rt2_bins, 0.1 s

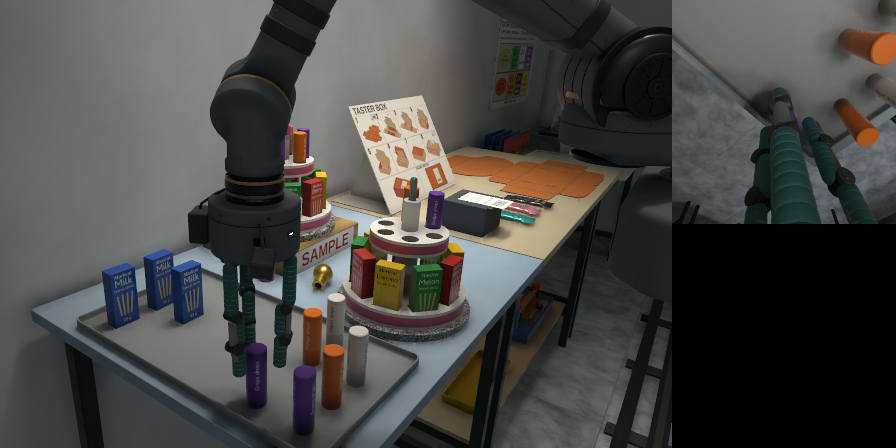R 490 319 76, 0 0 -100, 0 -100 0, 42. Base. Camera 113 723 447, 52 -78 -34, -82 -57 4

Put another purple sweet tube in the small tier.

0 128 128 128 128 128 128 212 128 128 128
